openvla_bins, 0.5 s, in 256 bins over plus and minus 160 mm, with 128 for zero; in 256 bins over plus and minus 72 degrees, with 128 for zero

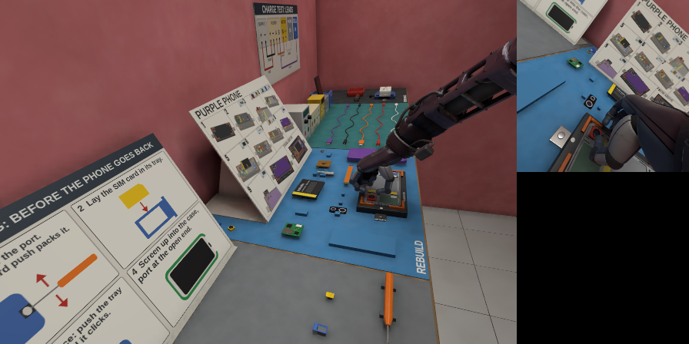R 259 51 646, 10 91 39, -90 -8 43, 10, tips 14 23 91, 14 55 92, 5 37 62, -8 34 55, -18 33 50. Base. Camera 1201, -12 -89 -45

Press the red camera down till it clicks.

128 129 129 132 128 126 4 128 128 128 129 124 128 128 128 128 128 128 128 128 128 128 128 128 128
